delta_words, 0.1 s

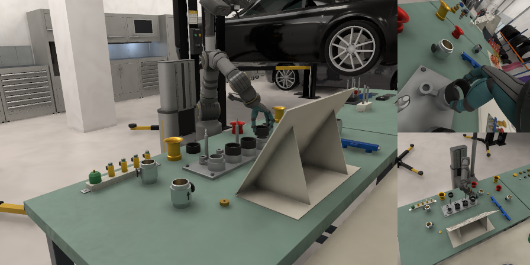R 231 328 1168, 0 100 -1, 90 1 43, 47, tips 13 10 105, 18 70 106, 4 70 105. Base. Camera 419, -1 28 96, 100 4 0

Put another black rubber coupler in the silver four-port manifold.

R down 5 tipaway 1 close 15t501508500i500495500m500496499 B500500500
